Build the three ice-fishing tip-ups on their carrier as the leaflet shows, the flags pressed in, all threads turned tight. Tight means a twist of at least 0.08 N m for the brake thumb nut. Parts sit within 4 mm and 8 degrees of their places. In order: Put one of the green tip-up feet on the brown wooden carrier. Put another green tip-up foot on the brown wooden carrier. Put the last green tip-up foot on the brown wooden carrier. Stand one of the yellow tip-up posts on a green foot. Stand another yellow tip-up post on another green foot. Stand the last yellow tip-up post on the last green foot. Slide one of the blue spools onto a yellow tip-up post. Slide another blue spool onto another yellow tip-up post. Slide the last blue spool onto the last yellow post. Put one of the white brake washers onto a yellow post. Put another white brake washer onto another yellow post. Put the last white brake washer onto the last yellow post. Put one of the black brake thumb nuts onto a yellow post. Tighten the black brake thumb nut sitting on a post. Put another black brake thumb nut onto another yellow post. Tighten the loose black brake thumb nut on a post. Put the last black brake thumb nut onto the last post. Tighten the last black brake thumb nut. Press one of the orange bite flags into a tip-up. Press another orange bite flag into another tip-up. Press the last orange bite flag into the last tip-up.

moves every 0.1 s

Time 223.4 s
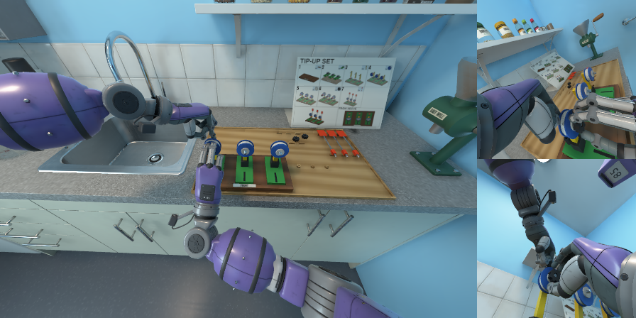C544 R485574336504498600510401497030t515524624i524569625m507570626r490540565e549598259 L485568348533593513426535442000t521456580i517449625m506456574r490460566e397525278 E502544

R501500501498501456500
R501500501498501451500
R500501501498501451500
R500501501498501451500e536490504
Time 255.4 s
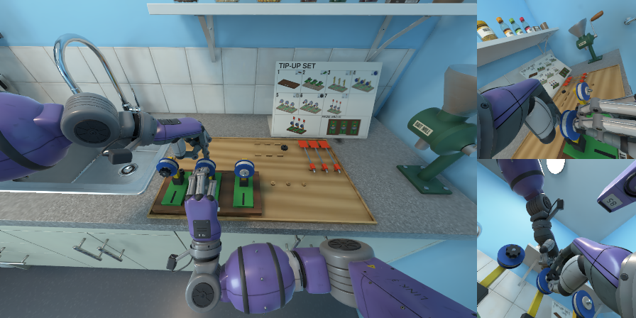C544 R484573314501497600500400497020t514528624i524563625m507562626r490543556e560591270 L483568327532594513426533442000t521456580i517452624m506456574r490460566e388528265 E502544

R500499500501500517500i500502500m500502500
R500499500500500516500t500499500i500502500m500502500e485510486
R499500501500499516500t501499500i500503500m500503500e486510484
R499501500500499515500t501496500i500505500m500506500r500499502
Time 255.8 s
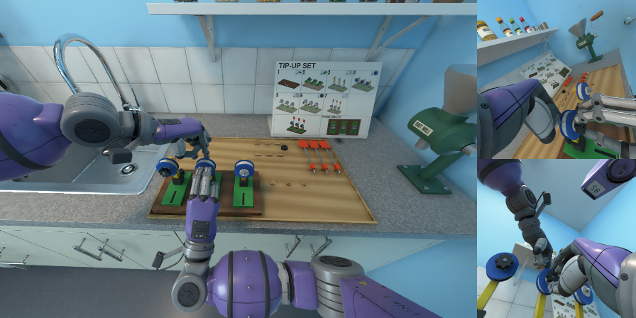C544 R483573314501497600524403496025t514526624i524566625m507565626r490543556e553596263 L483568327532594513426533442000t521456580i517452625m506456574r490460566e388528265 E502544

R500500500500500509500m500506500r500499505
Rt501498500r500497506
Rt500501500r500498506
Rt500501500r500499505
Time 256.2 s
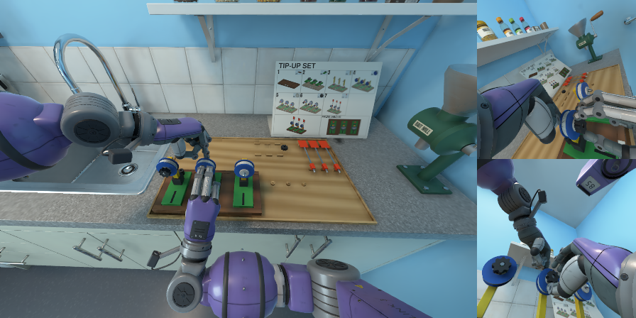C544 R484573313501497600529404496031t515523624i524570625m507570626r490540563e551597262 L483568327532594513426533442000t521456580i517452625m506456574r490460566e388528265 E502544

R499500501
R499501503r500500502 L500505500i500501500
R498502505500500497500 L500506501
R499501504500500481500
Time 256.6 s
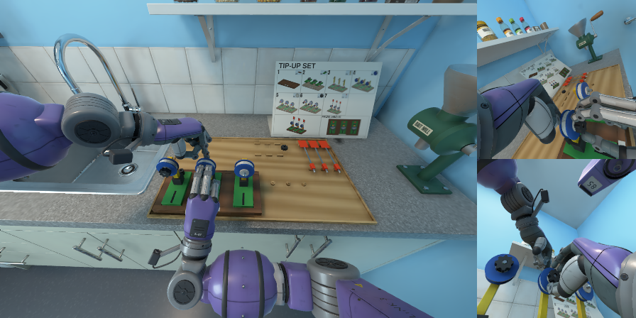C544 R483573315501497600524403496031t515524624i524570625m507570626r490540566e551597263 L483568327532594513426533442000t521456580i517453624m506456574r490460566e388528266 E502544

R500501502499501462500 L499506500
R501500501499502453500e542488513 L500506500
R500500501500502450500
R500500501500501451500e539482513
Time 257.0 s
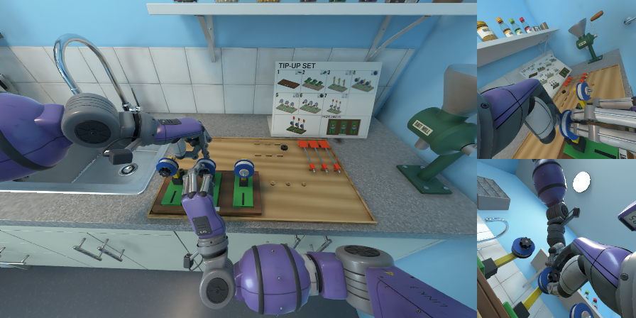C544 R483573315502497600457410498031t515524624i524570625m507570626r490540566e567592267 L483568327532594513426534442000t521456580i517453624m506456574r490460566e388528266 E502544

R500501501499501451500
R500500501499501451500e528478515
R500499500500501451500e520474520
R500499500500501450500 Li500499500
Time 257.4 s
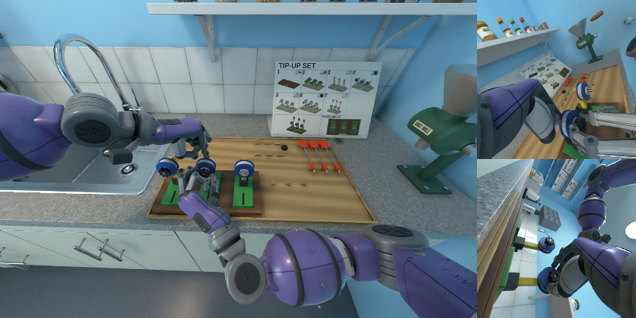C544 R483573315502497600411454500031t515524624i524570625m507570626r490540566e579583274 L483568327532594513426533442000t521456580i517453624m506456574r490460566e388528266 E502544

R500500501499502451500e501470528
R500501501499502450500e490464534 Li500498501
R499501501499502450500t500503500i500498500m500497500 Li500499500
R499501501499502450500t500505500i500496500m500494500e470463534 Li499498501
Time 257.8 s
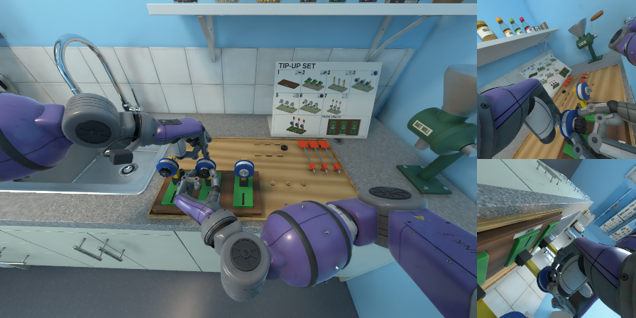C544 R483573315502496600406533503028t515525624i524569625m507568626r490540566e576569287 L483568327532594513426533442000t521456580i518453624m506456574r490460566e388528266 E502544

R500502500498502451500t500505500 Li499498501
R500501500498502451500t500505500i500496500m500495500
R500500500498502455500t500500499i500496501e458469518
R499500501499501471500t500504499i499500500m500498499
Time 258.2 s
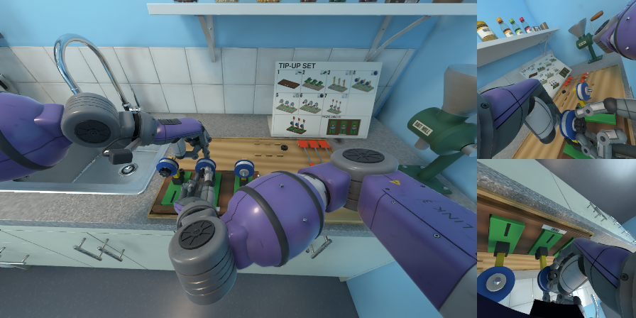C544 R483573315501496600447585504022t516527624i524564626m507564626r490540566e559554298 L483568327532594513426533442000t521456580i517451625m506456574r490460566e388528266 E502544

R499501501499501494500t500509498i499499499m500496498r500500497
R500501501499500523500t500509498i499498498 Li500501500
R500501501500499545500t500507498i500498499m500498499r500500497
R501501501500499555500t501507498r500500497e547539474 Li500499500
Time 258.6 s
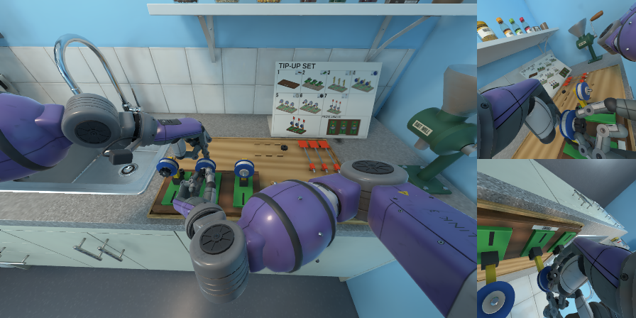C544 R483573315502497600419558504020t514528624i523564625m507563625r490540562e565559295 L483568327532594513426533442000t521456580i517453624m506456574r490460566e388528266 E502544

R500501501501498557500t501508498i500498500m499497499 Li500499500
R500501501501498557500t502509499i500497500m499496499r500500497e535543461
R500501501502497556500r500501497
R500501501502497557500t502508498e510540460
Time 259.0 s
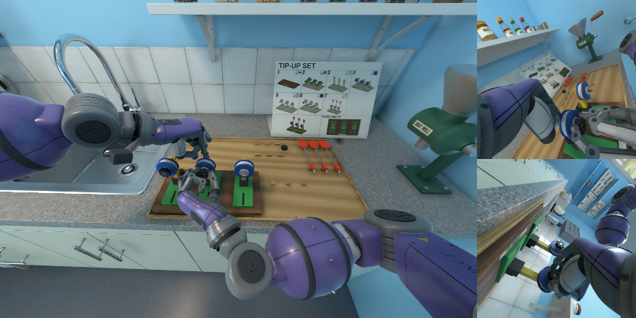C544 R483573315503498600401488502019t515529624i524564625m506563625r490540559e579577279 L483568327532594514426533442000t521456580i517453624m506456574r490460566e388528266 E502544

R500502500502497556500r500501498e496534467
R499501501502498556500e482529475
R499501501502498556500
R499501500502497556500r500501499e463523484
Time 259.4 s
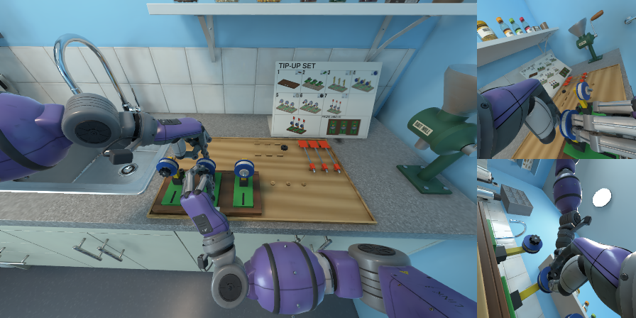C544 R483573315502497600450413499019t515530624i524564625m506563626r490542557e573591267 L483568327532594513426533442000t521456580i517453624m506456574r490460566e388528266 E502544

R499501500502497556500t501506499
R499500500501498557500t500502500i500499500m500499500e450516487
R499500500501498553500t500499500i500501500m500501500r500499501 Li499498501
R499501500501499533500t500499500i500502500m500501500
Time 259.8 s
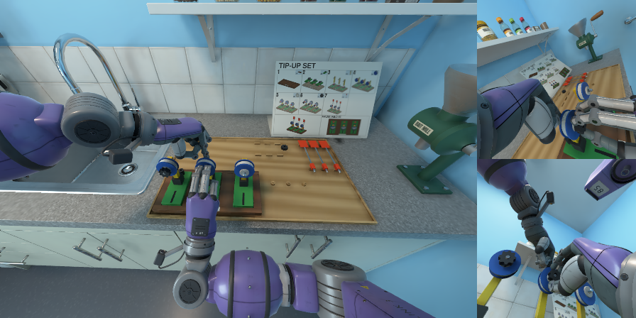C544 R483573315501497600525403497022t514528624i524565625m506564626r490542557e554597262 L483568327532594513426533442000t521456580i517453624m506456574r490460566e388528266 E502544

R500501500501500513500t501499500i500503500m500502500 Li499497501
Rt501498500i500503500m500502500
Rt501496500i500503500m500503500
Rt500497500m500504500r500500501
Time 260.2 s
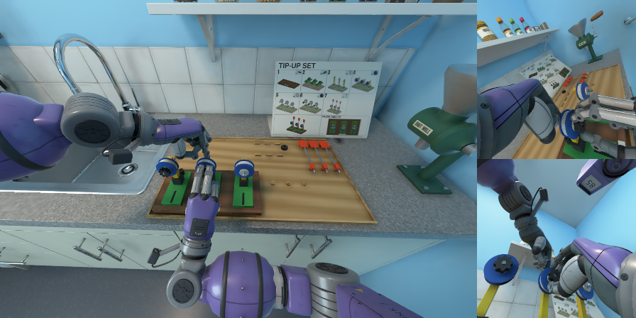C544 R483573315501496600529404496028t515525624i524569625m506568626r490541557e551598261 L483568327532594513426533442000t521456580i517451625m506456574r490460566e388528266 E502544

Rr500499504
R500500501500500501500i500501500m500502499r500499506
R500500501500500499500r500499506
R500501501499500482500r500500504
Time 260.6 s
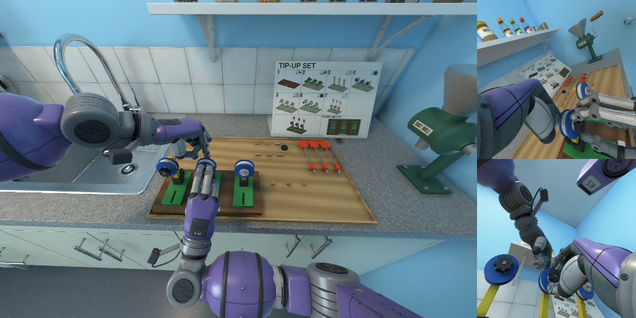C544 R483573315501496600529404496031t515524624i524570625m506570625r490540563e551598261 L483568327532594513426533442000t521456580i517451625m506456574r490460566e388528266 E502544

R500501501499501463500e534493511 Li500500499
R500500501499502453500r500500501
R500500501499502451500r500500501
R500500500500501451500e541483512
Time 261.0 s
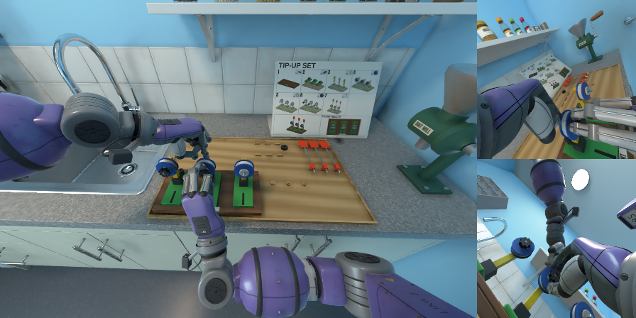C544 R483573315502498600468405498031t515524624i524570625m506570625r490540566e566594265 L483568327532594513426533442000t521456580i517453624m506456574r490460566e388528265 E502544

R500500500500501451500 Li500499500
R500500501499502451500e529479514 Li500498500
R500500501499502450500
R500500501500501450500e514473524
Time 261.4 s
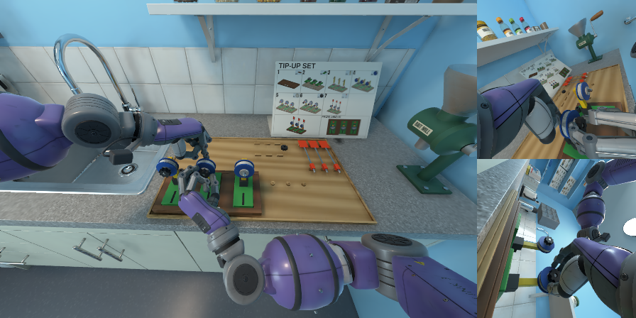C544 R483573315503497600413450501031t515524624i524570625m506570625r490540566e578586271 L483568327532594513426533442000t521456580i518454624m506456574r490460566e388528266 E502544

R500500500499501450500e504469531
R500501501499502451500 Li499498500
R500501501499502450500t500502500i500497500m500498500e482465536
R500501500499502451500t500505500i500495500m500496500 Li499497500
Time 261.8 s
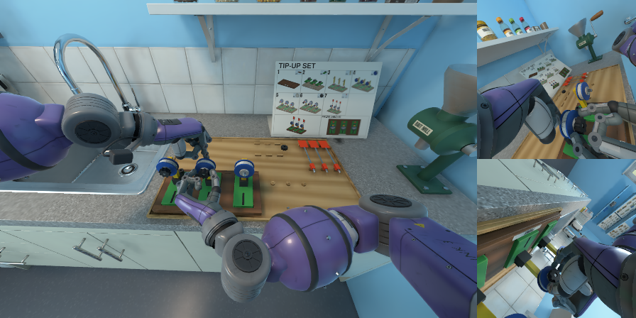C544 R483573315502495600405530503029t515525624i524568625m506569625r490540566e576572284 L483568327532594513426533442000t521456580i517454624m506456574r490460566e388528266 E502544

R499501500498502450500i500495500m500496500e464464533 Li499497500
R499502501498502451500t500504500i500495500m500496500 Li499496501
R500501501498502453500t500499500m500496500 Li499495501
R500500500499502469500t500503499i499498499m500500499 Li499495501
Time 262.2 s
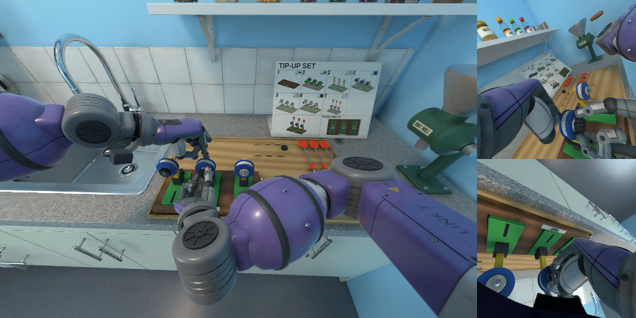C544 R483573315501496600446584504022t515527624i524563626m506564625r490540566e560558296 L483568327532594513426533442000t521456580i517453624m506456574r490460566e388528266 E502544

R499500500499501492500t501508498i499498499m500499499r500500498 Li499494501
R500501501499500520500t501507499i499497499r500500497 Li499494501
R500501501500499543500t500506499r500500497e539526484 Li498493501
R500501501501498555500i499496499m500499500r500500497 Li498492501
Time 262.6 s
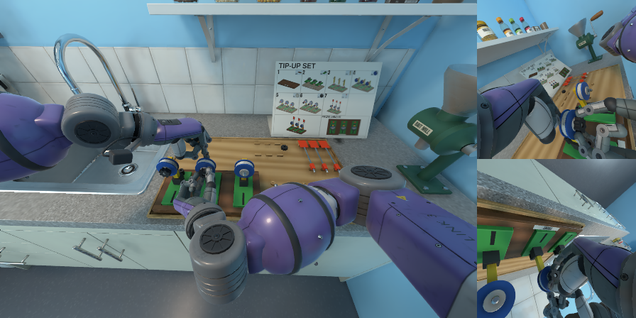C544 R483573315502496600420559504020t514529624i524563625m506564624r490540563e565562294 L483568327532594513426533442000t521456580i517452625m506456574r490460566e388528266 E502544

R500501501501498557500t501508498m500498500r500500497e543540465
R500500501501498558500r500500497 Li498492501
R499500500501497558500r500500497e524541456
R499501500502497556500r500501497e510537459
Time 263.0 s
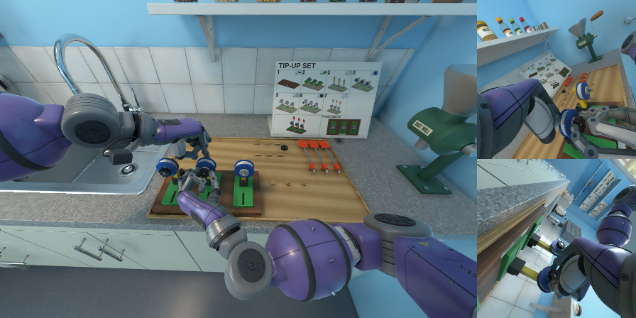C544 R483573315503498600402480503019t514529624i523563625m506563625r490540559e579579278 L483568327532594513426533442000t521456580i517450625m506456574r490460566e388528266 E502544

R499501500502497557500e496534464 Li498493501
R499501500502497556500r500501498e483530473 Li498492501
R499501500502497556500e472525481
R499501499502498557500
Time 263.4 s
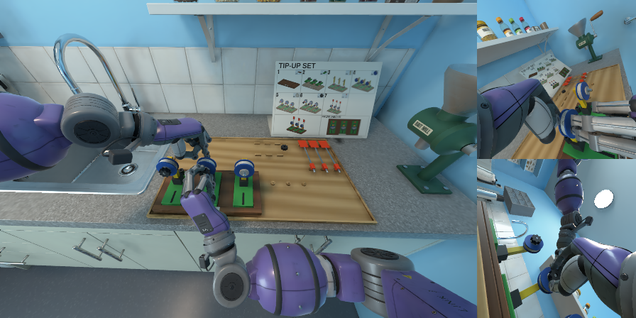C544 R483573315502498600448414499019t514529624i523563625m506564625r490542557e573591266 L483568327532594513426533442000t521456580i517450625m506456574r490460566e388528266 E502544

R499501499502498558500t502505499i500497499m500498499r500501499e454519486
R499500500502498557500t501502500i500499500m500499500r500501500
R499500500501498553500t500499500i500501500m500500499r500500501
R499501499501499537500t500499500m500501500r500499501
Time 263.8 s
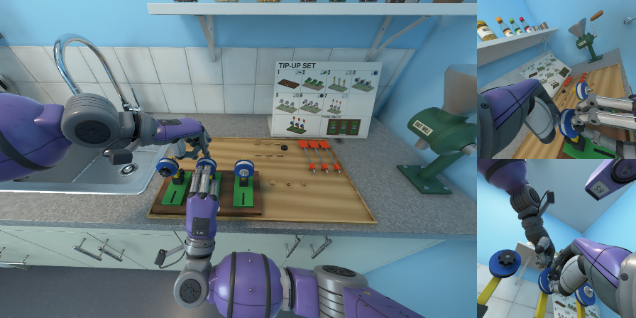C544 R483573315501497600524403497022t513528624i524564625m506565625r490542557e554598260 L483568327532594513426533442000t521456580i517449625m506456574r490460566e388528266 E502544

Rt501498500i500502500m500502500
R500501500500500503500t501498500i500503500m500502500
Rt500497500i500503500m500503500
hold
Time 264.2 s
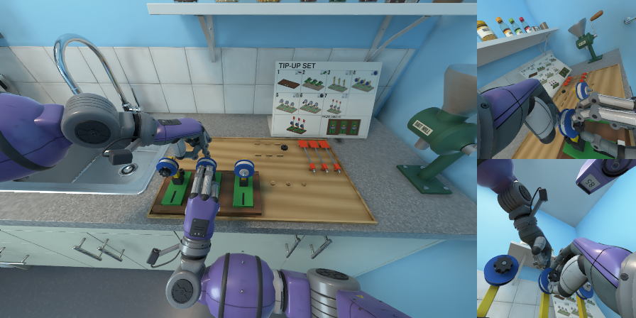C544 R483573315501497600530405496027t514525624i524567625m506568625r490541557e550599258 L483568327532594513426533442000t521456580i517449625m506456574r490460566e388528266 E502544

Rt500498500i500502500r500499503 Li499494501
R500500501t501499500i500502500r500499506 Li499494501
hold
R501500502r500500505
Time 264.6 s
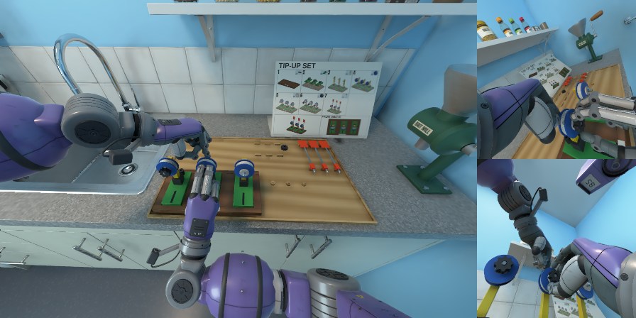C544 R483573315501497600530405496030t514524624i524569625m506569625r490540563e550599258 L483568327532594513426533442000t521456580i517449625m506456574r490460566e388528265 E502544

R502500503500500498500m500501500 Li499495501
R502500503500501482500r500500502e518496508
R501501502499501464500r500500501
R501501501499501454500r500500501
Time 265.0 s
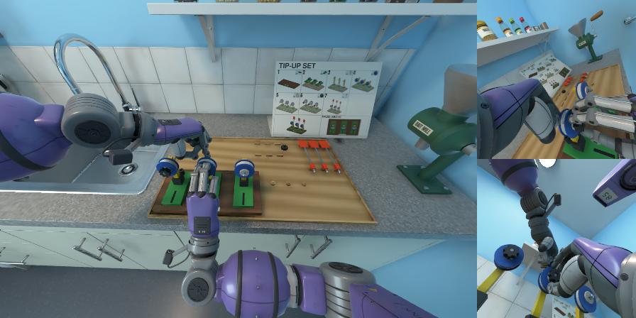C544 R484573316501497600496400497030t514524624i524570625m506570625r490540565e557597261 L483568327532594513426533442000t521456580i517449625m506456574r490460566e388528265 E502544

R500501500499502450500e544486512
R500500500500502450500
R500500501500501451500e536482511
R500500501499501451500
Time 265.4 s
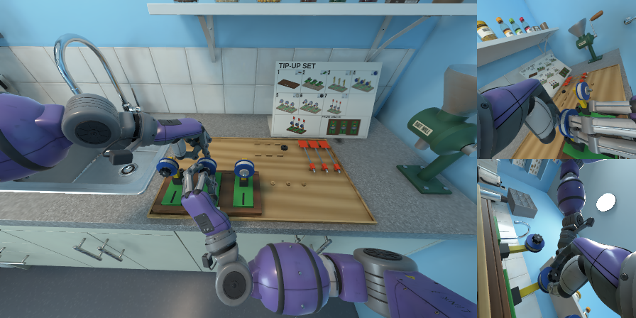C544 R484574316502497600429429499031t514524624i524570625m506570625r490540566e575591265 L483568327532594513426533442000t521456580i517449625m506456574r490460566e388528266 E502544

R500500501499502451500e522479517
R500500501500502451500
R500500501500501451500e505471531
R500501500499501451500
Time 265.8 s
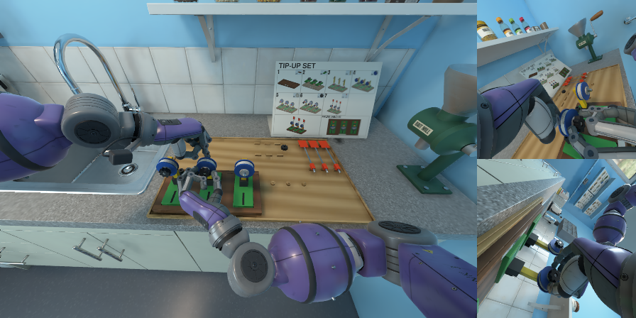C544 R484573316502496600400493501031t514524624i524570625m506570625r490540566e581581275 L483568327532594513426533442000t521456580i517449625m506456574r490460566e388528266 E502544

R500501501499502451500t501501500i500498500m500498500e483465538
R500501501499502450500t501504500i500495500m500495500
R500501501498502450500i500495500e464463535
R500502500498502451500t500504500i500495500m500495500
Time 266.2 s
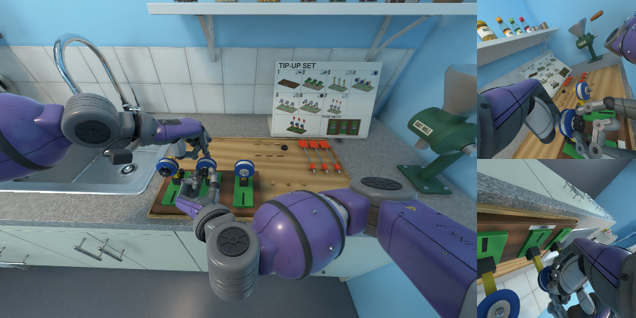C544 R484573316501495600416555504023t515527624i524565626m506566625r490540566e571566290 L483568327532594513426533442000t521456580i517449625m506456574r490460566e388528266 E502544

R499501500499502453500t500503500m500496500
R499500500499502470500t500501500i500499500m501500500
R500500501499501492500t500505499i500498499m500499499r500500499
R501501501499500520500t500508498i499496499m500498499r500500497 Li499495501
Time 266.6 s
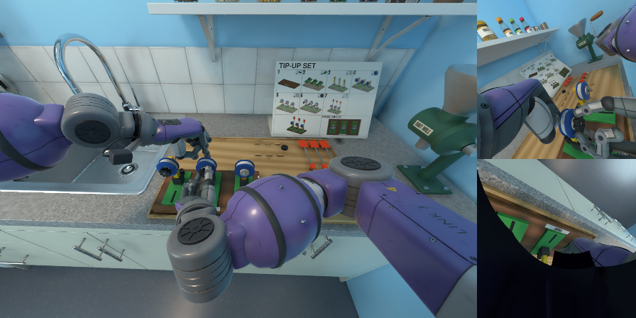C544 R484573315501495600445583504020t516529624i524564625m506564625r490540565e559558296 L483568327532594513426533442000t521456580i517449625m506456574r490460566e388528266 E502544

R500501501499499543500e538526481
R500501501500498554500t501508498i499495499m500496499r500500497
R500501501501498557500r500500497e543540463
R500500501501498557500
